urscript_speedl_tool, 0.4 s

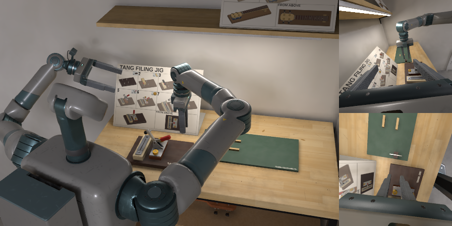R 5 992 1383, 0 100 0, -25 0 -97, 32. L -274 810 1496, 94 34 -8, -11 8 -99, 128. Base. Camera 1114, -3 55 83, 100 6 0

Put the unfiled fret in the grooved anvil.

speedl(in_tool([0.123, -0.021, 0.050, 0.00, -0.01, 0.24]), a=5) # right
rq_move(192) # right
speedl(in_tool([0.000, 0.000, 0.000, 0.00, 0.00, 0.00]), a=5) # left
rq_move(0) # left
set_base([0.000, 0.000, 0.000])
